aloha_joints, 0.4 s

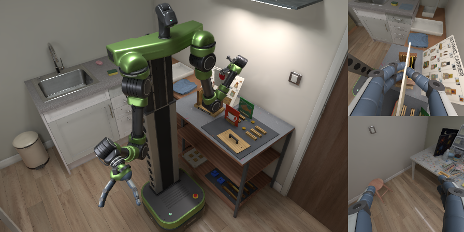R joints 56 11 132 57 -94 77, 472 -557 458, 71 -50 -50, -57 -82 0, 126, tips 0 -75 146, 12 74 147, -12 74 147. L joints 90 9 131 -43 -97 151, -88 594 398, -70 -20 -69, -21 98 -6, 0, tips 0 6 145, 12 -8 147, -12 -8 146. Torso joints 740. Base. Camera 1058 -683 1331, -64 45 -63, 60 80 -4
[1.564, 0.162, 2.278, -0.748, -1.700, 2.629, 0.00, 0.000, 0.006, 0.145, 0.012, -0.008, 0.147, -0.012, -0.008, 0.146, 0.975, 0.184, 2.307, 0.995, -1.640, 1.345, 1.00, 0.000, -0.075, 0.146, 0.012, 0.074, 0.147, -0.012, 0.074, 0.147, 0.740, 0.000, 0.000, 0.000]

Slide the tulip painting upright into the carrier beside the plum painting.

[1.729, 0.113, 2.281, -0.637, -1.605, 2.572, 0.00, 0.000, -0.021, 0.128, 0.012, 0.020, 0.131, -0.012, 0.019, 0.129, 0.976, 0.183, 2.308, 0.996, -1.640, 1.346, 1.00, 0.000, -0.075, 0.146, 0.012, 0.074, 0.147, -0.012, 0.074, 0.147, 0.740, 0.000, 0.000, 0.000]
